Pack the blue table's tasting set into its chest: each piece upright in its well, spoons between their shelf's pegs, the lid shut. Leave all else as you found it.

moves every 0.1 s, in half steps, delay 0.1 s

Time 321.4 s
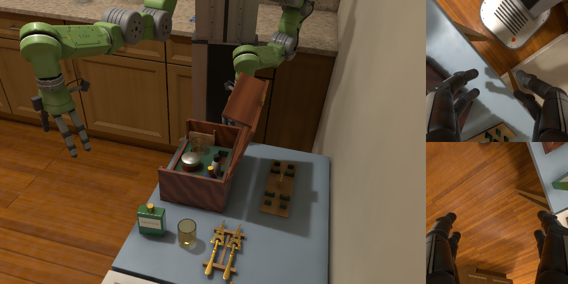C537 R410641441500600500571500430126t518426647i518574647m482574647r482426647e440592511 L532682518500600500582500557059t518538647i518462646m482462647r482537646e575632581

L501500501
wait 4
Le491552486
L500500500
hold
L500500503
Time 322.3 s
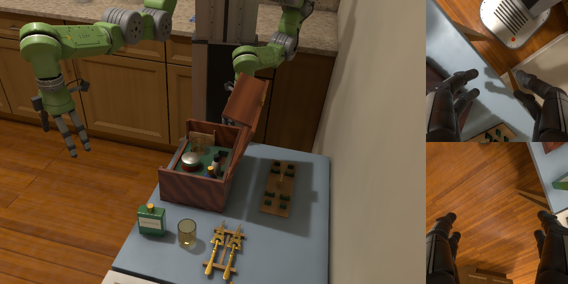C537 R410641441500600500571500430126t518426647i518574647m482574647r482426647e440592511 L532682518500600500582500557059t518538647i518462646m482462647r482537646e575632581

hold
hold
B500499502
B499493511
L501500501 B497484524
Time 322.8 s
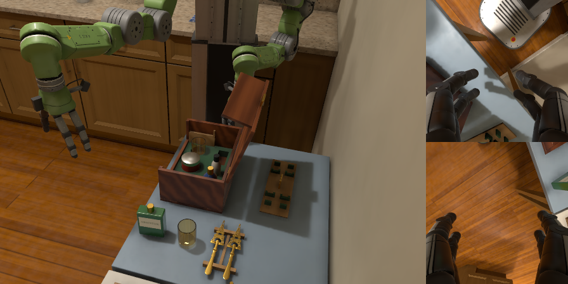C537 R410641440500600500571500430126t518426647i518574647m482574647r482426647e440592511 L532682518500600500582500558059t518538647i518462646m482462647r482537646e575632581

B495475538
B494467550
B493460561
B493456568
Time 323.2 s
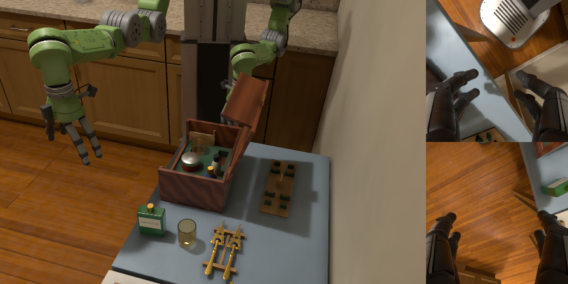C537 R419641431500600500580500440126t518426647i518574647m482574647r482426647e439592505 L530682523500600500574500568059t518538647i518462646m482462647r482537646e566632590

B493454572
B493453573
B493454571
B493457567
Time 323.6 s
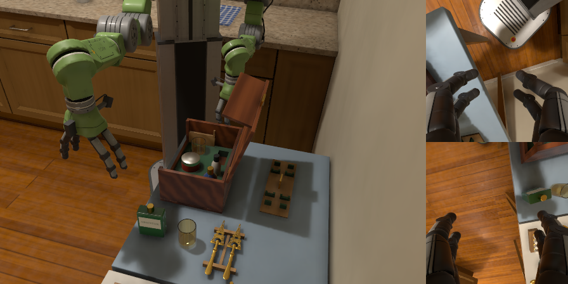C537 R436641417500600500591500458126t518426647i518574647m482574647r482426647e439592494 L524682531500600500557500582059t518538647i518462646m482462647r482537646e545632604

B493462559
B494468549
B496476537
B498486522
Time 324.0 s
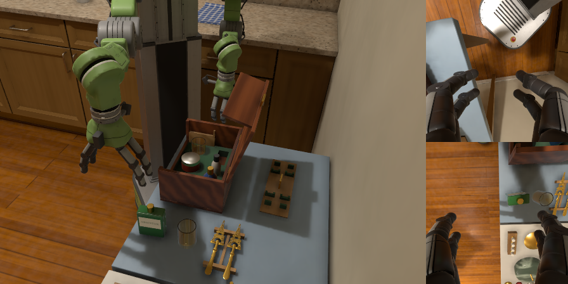C537 R450641409500600500597500474126t518426647i518574647m482574647r482426647e442592486 L518682537500600500543500590059t518538647i518462646m482462647r482537646e526632612

B499495508
hold
hold
hold
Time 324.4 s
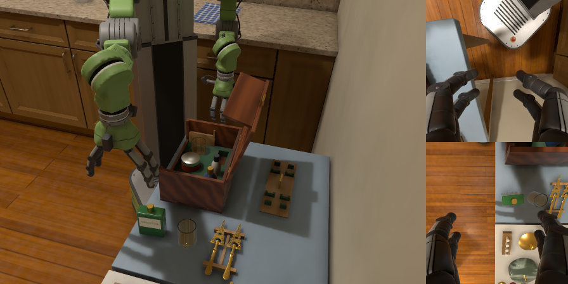C537 R454641408500600500597500476126t518426647i518574647m482574647r482426647e443592484 L518682537500600500540500591059t518538647i518462646m482462647r482537646e522632614

hold
hold
hold
hold
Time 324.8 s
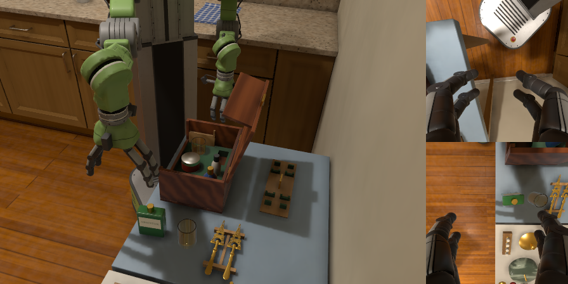C537 R453641408500600500597500476126t518426647i518574647m482574647r482426647e442592484 L518682537500600500541500591059t518538647i518462646m482462647r482537646e522632614

hold
hold
R507504501499496501500t500503500i500497500m500497500r500503500 L507498496499504499500t500497500i500503500m500503500r500497500
R514510500497490500500t500509500i500491500m500491500r500509500 L515496487497510497500t500491500i500509500m500509500r500491500
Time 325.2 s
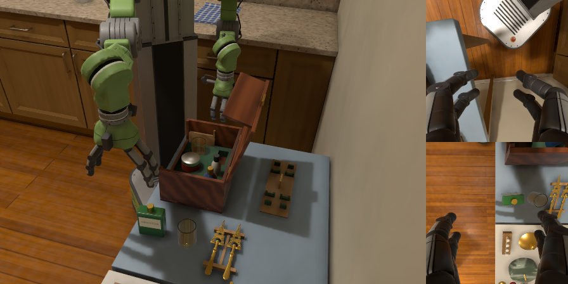C537 R453641408500600500597500477126t518426647i518574647m482574647r482426647e442592484 L518682537500600500541500591059t518538647i518462646m482462647r482537646e522632614

R524516498496486499500t500512500i500488500m500488500r500512500e506504500 L522496477497516497500t500488500i500512500m500512500r500488500e495516476
R531522496494480500500t500510500i500489500m500489500r500511500 L530494468496520496500t500488500i500512500m500512500r500489500
R540530496493474502500t500508500i500489500m500489500r500511500 L540494461494524494500t500488500i500512500m500512500r500489500
R549536494492472500500t500506500i500489500m500489500r500511500 L547492453493530493500t500496499i500505499m500506499r500495499
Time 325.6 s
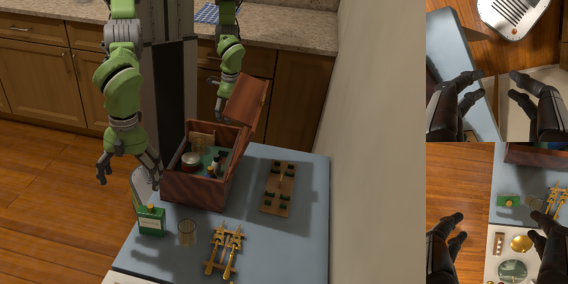C537 R459646407500600497599500489106t518439647i518561647m482561647r482439647e445593484 L524681531502600497552501585035t518525647i518474647m482474647r482526646e521635609

R558542491492470500500t500505500i500489500m500489500r500511500 L550492451491532492500t500487496i500519494m500519494r500482495
R563546491489468500500t500506500i500489500m500489500r500511500 L550490448490532490500t500498500i500503500m500503500r500498500
R565546493489466500500t500507500i500489500m500489500r500511500 L550490448490534493500t500496499i500507498m500507498r500494499
R565546493489466500500t500508500i500489500m500489500r500511500 L550490448490534493500t500488496i500516494m500517494r500484494
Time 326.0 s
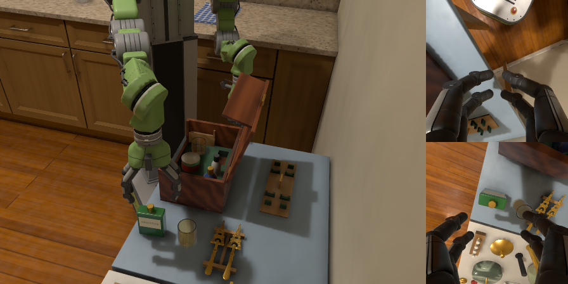C537 R472656405501600490599500513086t518446647i518548647m482548647r482452647e450599485 L535680519506599490571503570014t518516645i518486644m482486645r482515644e521638601

R559540493489468497500t500508500i500496500m500496500r500504500 L548490449490534493500t500502501i500496502m500496502r500502502
R551536493490468496500t500509500i500496500m500496500r500504500 L547490448489534495500i500493503m500493503r500506503
R541530495491472495500t500509500 L547490448489534495500
R534524496493476496500t500503499i500488498m500488498r500512498 L544490448489534495500
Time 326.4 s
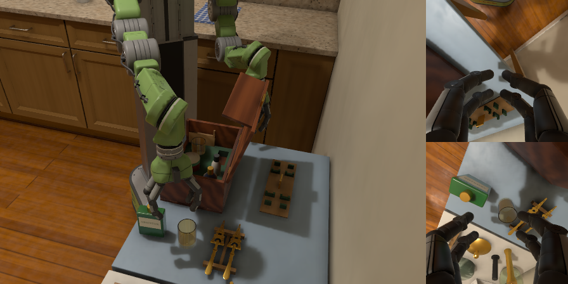C537 R484665403505599485593501536068t518457647i518540647m482540647r482460647e455604486 L546678508506598482587504549015t518516646i518485646m482485646r482515646e523641591

R527524498494480497500t500501500i500499500m500499500r500501500 L542490447489534495500
R521522498496484496500t500504499i500495499m500495499r500505499 L541490445489534495500
R513516501497490497500t500502500i500505500m500505500r500495500 L537490441489534497500
R504510501i500503500m500503500r500497500 L532492434489534497500
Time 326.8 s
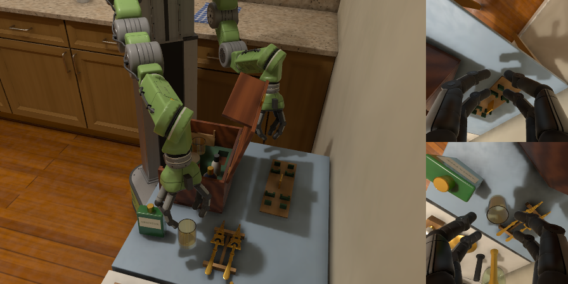C537 R490670402510598483587500549058t518461646i518535646m482535646r482465646e457606485 L555676495503596473597504525020t518518646i518482646m482482646r482518647e527642582

R500506503 L526492429490534496500
R500502503 L519492425491534497500
L511494416491534497500
L503494412491534497500
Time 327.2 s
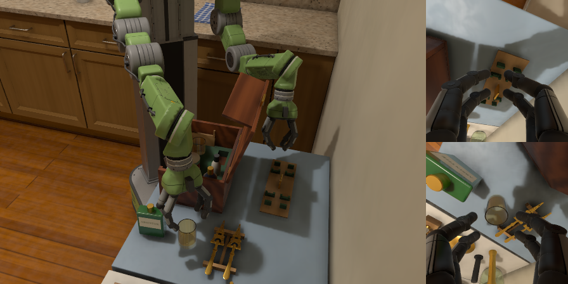C537 R490672401510598482587500549061t518461646i518538646m482538646r482462646e457607486 L561675479497595468600503499020t518518646i518482646m482482646r482518647e533640569

L498496418493530499500
R500498503500498500500 L495498427494526497500
L496502441494520497500
L496504455496514499500
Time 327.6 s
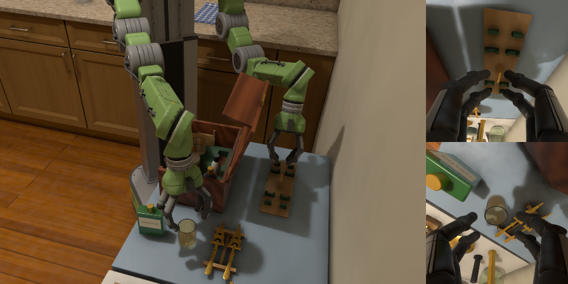C537 R491672401510598482587500550061t518461646i518538646m482538646r482462646e457607486 L561674461491593466597501477020t518518646i518482646m482482646r482518647e539634554

Re500510500 L495506473496510499500
L495506487
L497506497497502500500
L499502499
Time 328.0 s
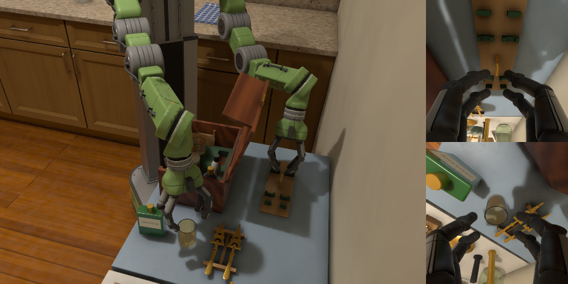C537 R491672401510598482586500550061t518461646i518538646m482538646r482462646e457608486 L561676456489593465596500471020t518518646i518482646m482482646r482518647e540632549

R499498504
hold
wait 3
L497498503
hold
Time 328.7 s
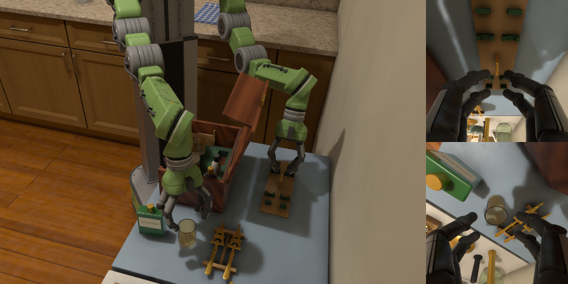C537 R490672401510598482586500550061t518461646i518538646m482538646r482462646e457608486 L561676455489593464596500471020t518518646i518482646m482482646r482518647e540632549

hold
L500498503
hold
R499500504t500503500i500497500m500497500r500503500
R497512503t500505500i500495500m500495500r500505500
R497524503499502499500
R499532501t500501500i500499500m500499500r500501500
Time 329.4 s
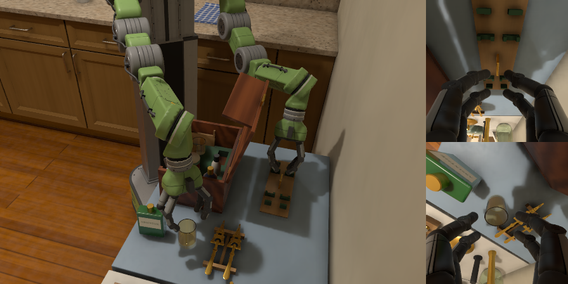C537 R490673401510598482586500550057t518463647i518536646m482536646r482464646e457608486 L561676455489593464596500471020t518518646i518482646m482482646r482518647e540632549

R497538503t500508499i500489498m500489498r500511498
R500528503t500502500i500498500m500498500r500502500
R499518504t500506499i500491499m500491499r500509499
Rt500498501i500503501m500503501r500497501
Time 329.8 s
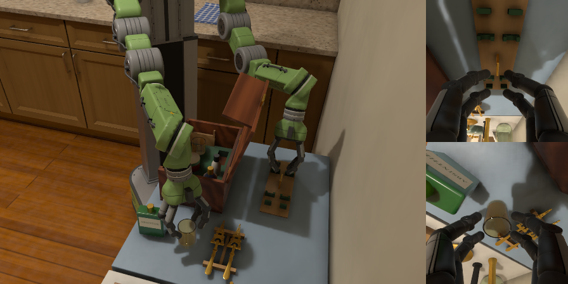C537 R490680401511598482587500549043t518470646i518529646m482529646r482471646e457610485 L561676455489593464596500471020t518518646i518482646m482482646r482518647e540632549

R499500504
hold
Rt500499500
Rt500504500i500497500m500497500r500503500
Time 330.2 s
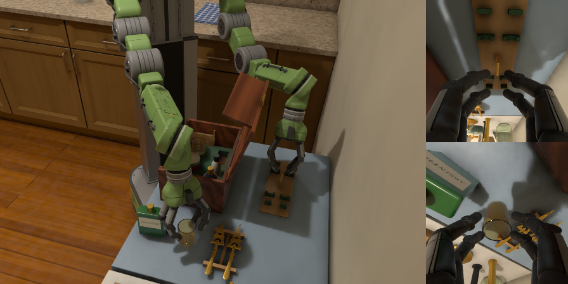C537 R490681401511598482587500549047t518468647i518531647m482531647r482469647e457611485 L561676455489593464596500471020t518518646i518482646m482482646r482518647e540632549

Rt500506500i500495500m500495500r500505500
R499500504
Rt500506500i500495500m500495500r500505500
Rt500506500i500495500m500495500r500505500
Rt500506500i500495500m500495500r500505500
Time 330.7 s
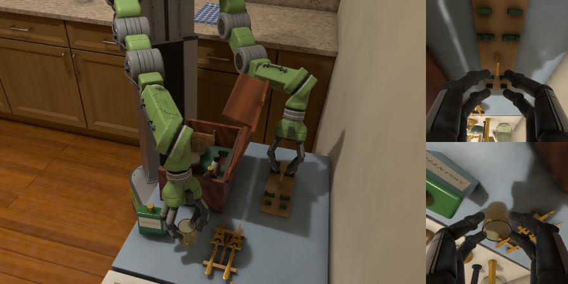C537 R490682401511598482587500549036t518474647i518527647m482527647r482473647e457611485 L561676455489593464596500471020t518518646i518482646m482482646r482518647e540632549

Rt500501500i500495500m500500499r500501500
Rt500505498i500495498m500494498r500505498
R500496503t500511496i500486495m500485495r500514495
R500482503t500517494i500479492m500476492r500523492
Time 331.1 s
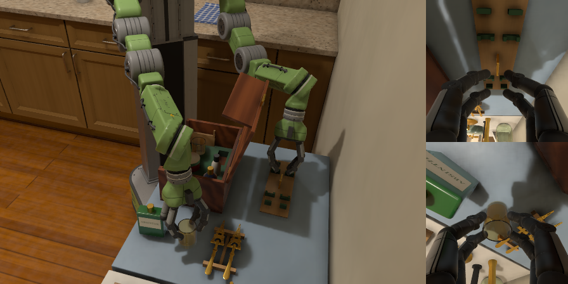C537 R490682401511598482587500549031t518477647i518524647m482526646r482475647e457611485 L561676455489593464596500471020t518518646i518482646m482482646r482518647e540632549

R499464504t500517494i500477492m500476492r500523492
R499446507i500478492
R499430513500504500500
R501414523497508500500
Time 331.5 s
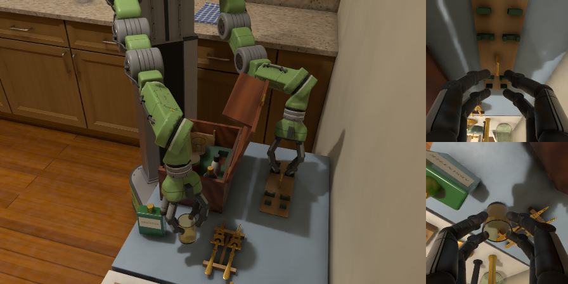C537 R490675402511598482587500549027t519479646i518522646m482524646r482477646e457610486 L561676455489593464596500471020t518518646i518482646m482482646r482518647e540632549

R501406537497512500500
R503408555496520499500
R503418569494528497500
R504436583496532499500
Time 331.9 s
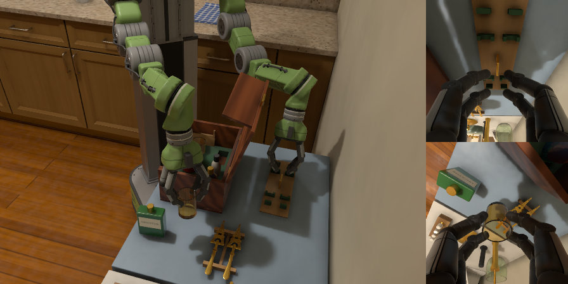C537 R490657409510597478591500541027t519479646i518522646m482524646r482477646e456611494 L561676455489593464596500471020t518518646i518482646m482482646r482518647e540632549

R504450595497534500500
R503466602500536500500
R504480603504536501500
R501502595511532503500
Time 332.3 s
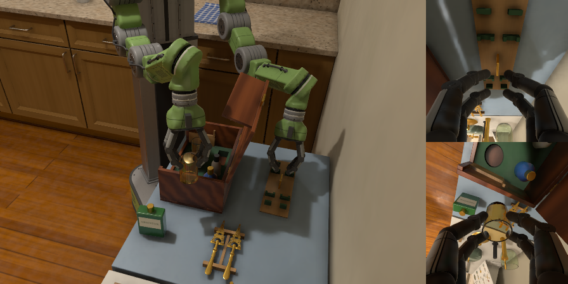C537 R490645428505596472599500517027t519479646i518522646m482523646r482477646e455617509 L561676455489593464596500471020t518518646i518482646m482482646r482518647e540632549

R498522581517528502500
R492542558516528501500
R485556539508528500500
R482568519503526500500
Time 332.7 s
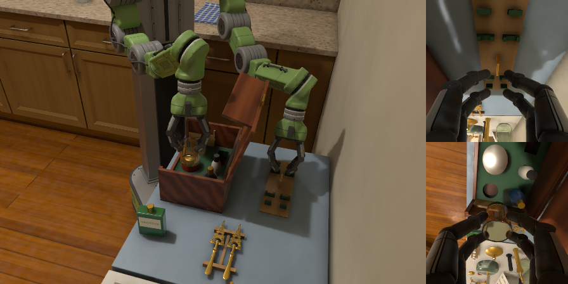C537 R489649445499598479600500494027t519479646i518522646m482523646r482477646e454620518 L561676455489593464596500471020t518518646i518482646m482482646r482518647e540632549

R479572505500524500500
R483564500500518500500
R487550502499512501500
R493532502
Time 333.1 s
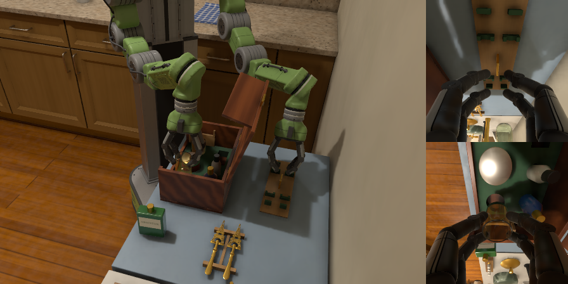C537 R486664447495598481597500477027t519479646i518522646m482523646r482477646e452629521 L561676455489593464596500471020t518518646i518482646m482482646r482518647e540632549

R497518503
R499508501
hold
R500500503
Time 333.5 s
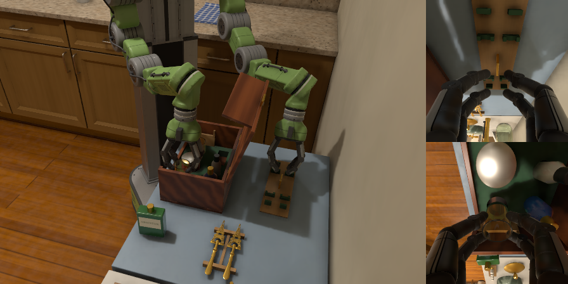C537 R485670447494598480597501475027t519479646i518522646m482523646r482477646e451632522 L561676455489593464596500471020t518518646i518482646m482482646r482518647e540632549

R500498503499502499500
hold
R499498501
hold
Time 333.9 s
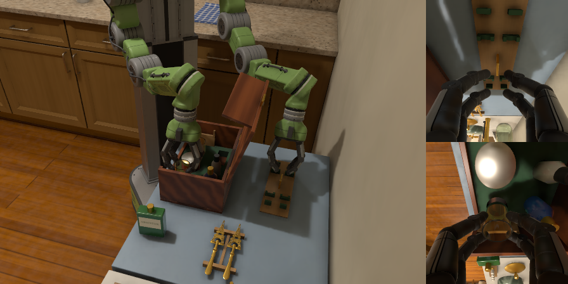C537 R485670447495598480597500474027t519479646i518522646m482523646r482477646e451633523 L561676455489593464596500471020t518518646i518482646m482482646r482518647e540632549

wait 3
R499498501
hold
hold
R500498503503500500500t499516494i501478492m501478492r501521493
R500500503506500500500i501478492m501478493r501521493
R500502503506500497500i501478492m501478493r501521493
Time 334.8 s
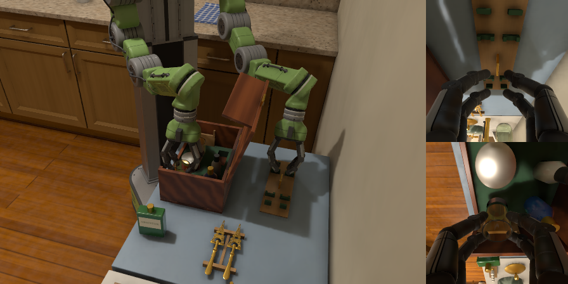C537 R485670447495598481597500474027t519479646i518522646m482523646r482477646e451633522 L561676455489593464596500471020t518518646i518482646m482482646r482518647e540632549

R499506504i501478491m501478492r501521492
R499506504i501478492m501477492r501521493
R500506503i501478492m501477492r501521493
R500506503i501478492m501477492r501521493
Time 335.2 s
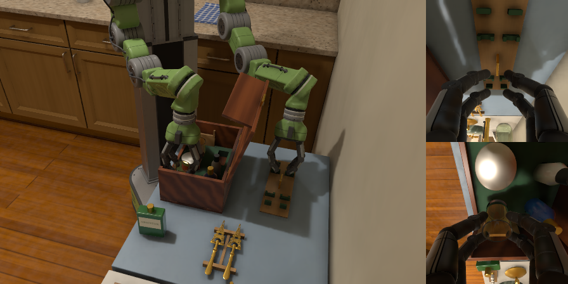C537 R485672447496599483597500474027t519479646i518522646m482524646r482477646e451633522 L561676455489593464596500471020t518518646i518482646m482482646r482518647e540632549

R500508503i502478492m502478492r502522492
R499510501i502479492m502478492r502522492
R499510501i502478492m502478492r502522492
R500508503i502478492m502477492r502521492
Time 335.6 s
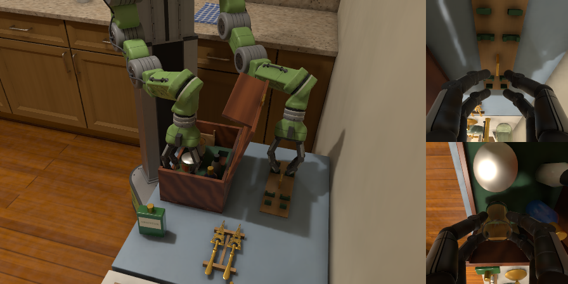C537 R485674447496599483597500474027t519479646i518522646m482524646r482477646e451634522 L561676455489593464596500471020t518518646i518482646m482482646r482518647e540632549

R500508503i502478492m502477492r502521492
R499508501i502478492m502478492r502521492
R499508501i502478492m502478492r502521492
R499508501i502478492m502478492r502521493
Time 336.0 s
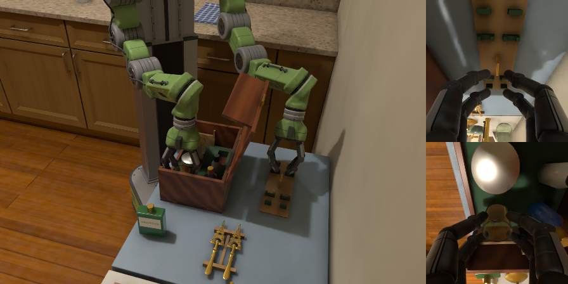C537 R485676447496599483597500474027t519479646i518522646m482524646r482477646e451635522 L561676455489593464596500471020t518518646i518482646m482482646r482518647e540632549

R500510503i502478492m502477492r502521493
R500510503i502478492m502477492r502521493
R499508501i502478492m502478492r502521492
R499506501i502478492m502478492r502522492
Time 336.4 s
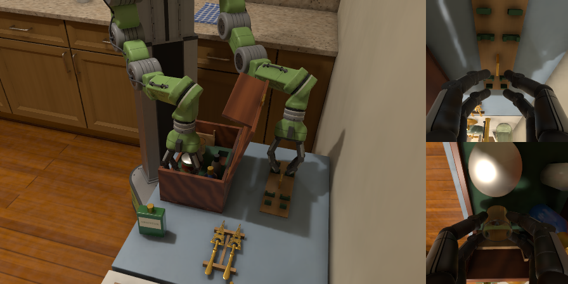C537 R485679447496599483597500474027t519479646i518522646m482523646r482477646e450636523 L561676455489593464596500471020t518518646i518482646m482482646r482518647e540632549

Ri502478492m502478492r502522492
Ri502478492m502478492r502521492
Ri502478492m502478492r502521493
Ri502478492m502478492r502521493
Rt499508498i501489497m501488497r501511497 L499506501t500499500i500501500m500501500r500498500
Rt500501500i500499500m500499500r500501500 L500520503t500493498i500509497m500510497r500490497
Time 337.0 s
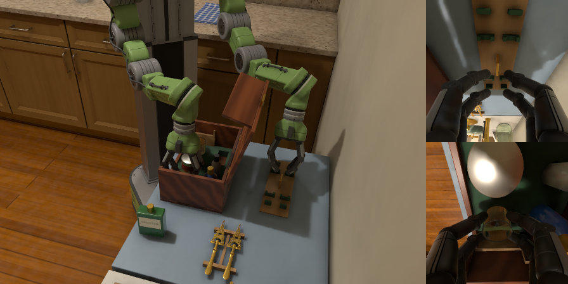C537 R485679447496599483597500474027t519479646i518522646m482524646r482477646e450636523 L561676455489593464596500471020t518518646i518482646m482482646r482518647e540632549

R500496503t500499500i500501500m500501500r500499500 L500534503t500498500i500501500m500502500r500498500
Rt500499500i500501500m500501500r500499500 L501542501t500495499i500507498m500508498r500492498
Rt500498500i500501500m500501500r500498500 L499538501500500500500t500489496i500516494m500515494r500484494
Rt500498500i500502500m500502500r500498500 L499526501t500501501i500499501m500498501r500502501
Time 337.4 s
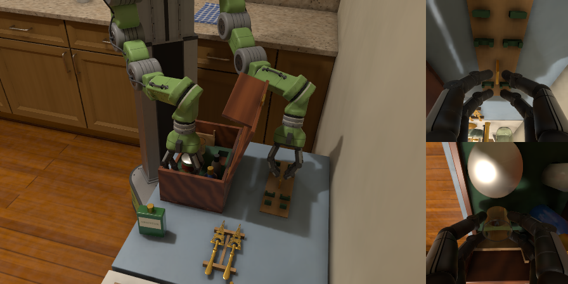C537 R485679447496599483597500474031t519477647i518524647m482526647r482475646e450636523 L561683455489593464596500470013t518514646i518486645m482487645r482513646e540634550

R499492501t500492500i500507500m500507500r500493500 L499514501
R499478501t499491499i500509500m500507500r500493500 Lt500507503i500491504r500510504
R496462502t499494500i500505500m500504500r500496500 L499502501t500503501i500495502m500495502r500507502
R493446504500502500500t500499500m500501500 Li500498500r500502500
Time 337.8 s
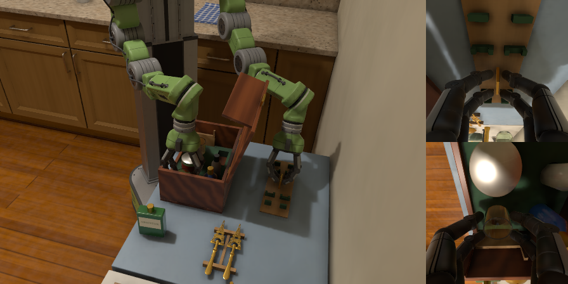C537 R485677447496599483597500474043t519470647i518529647m482531647r482470647e450635523 L561687456489593464596500471013t518515647i518486646m482486646r482514646e540635550

R486436509501504499500t500501500m500499500 Lm500499500
R479432513504508496500 Li500501500
R470438505507508496500
R463452490511506497500
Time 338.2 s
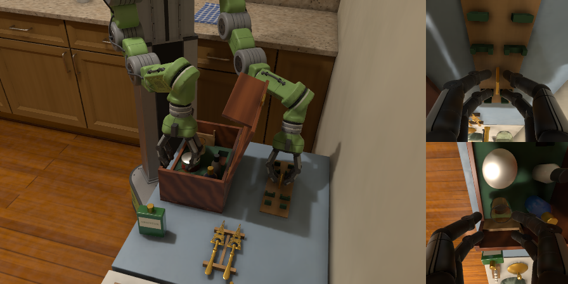C537 R482664449497599484596498471047t519469647i518532647m482532647r482468647e450630522 L561687455489593464596500470016t518516647i518484646m482485647r482516646e540635550

R458468469516500498500
R453482445518494501500
R450490431517492500500
R450496431511494500500
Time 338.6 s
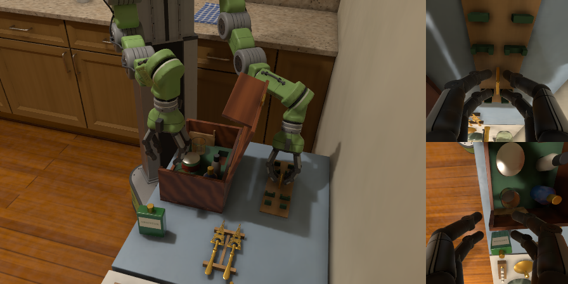C537 R474657442498600495596500471047t518469647i518532647m482531647r482468647e448621513 L561687456489593464596500471015t518516647i518485647m482485646r482516646e540635550

R453500442506496500500
R459502456
R470502471497498497500
R481502485
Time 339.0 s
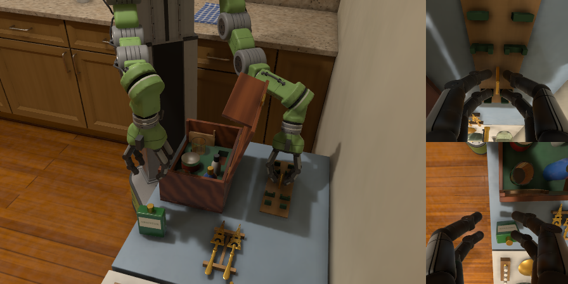C537 R464657429499600502597502474047t518469647i518532647m482531647r482468647e446615500 L561687455489593464596500471015t518516647i518485647m482485646r482516646e540635550

R491500492497500500500e497496494
R496500496 Le503500494
hold
hold
